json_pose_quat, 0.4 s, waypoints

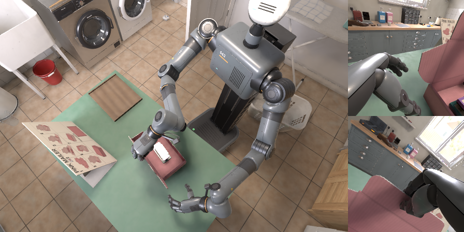R 688 70 289, 24 1 -97, 97 4 24, 0, tips 16 40 123, 24 53 124, 6 53 125, -13 54 122. L 645 282 140, 1 -70 -72, -100 2 -3, 80, tips 17 2 124, 28 -94 125, 6 -95 125, -17 -95 121. Base. Camera 687 313 1124, -25 -35 -91, -80 59 -1
{"right": {"position": [0.688, 0.070, 0.289], "rotation": [0.084, 0.686, 0.718, 0.090], "gripper": 0.000, "thumb": [0.016, 0.040, 0.123], "index": [0.024, 0.053, 0.124], "middle": [0.006, 0.053, 0.125], "ring": [-0.013, 0.054, 0.122]}, "left": {"position": [0.645, 0.282, 0.140], "rotation": [0.258, 0.643, -0.667, 0.273], "gripper": 0.080, "thumb": [0.017, 0.002, 0.124], "index": [0.028, -0.094, 0.125], "middle": [0.006, -0.095, 0.125], "ring": [-0.017, -0.095, 0.121]}, "base": [0.000, 0.000, 0.000]}

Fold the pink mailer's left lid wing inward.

{"right": {"position": [0.689, 0.070, 0.280], "rotation": [0.081, 0.688, 0.716, 0.087], "thumb": [0.021, 0.068, 0.110], "index": [0.023, 0.038, 0.117], "middle": [0.006, 0.043, 0.120], "ring": [-0.012, 0.046, 0.119]}, "left": {"position": [0.628, 0.233, 0.132], "rotation": [0.235, 0.647, -0.671, 0.276], "index": [0.028, -0.095, 0.125]}}
